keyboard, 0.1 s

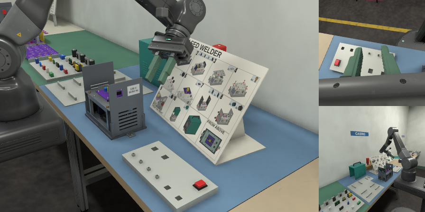R -10 291 764, -41 65 -63, -80 8 60, 32. Base. Camera 1339, 0 44 90, 100 0 0

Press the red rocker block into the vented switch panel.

> d12 f13 s13 i2 e2 l1
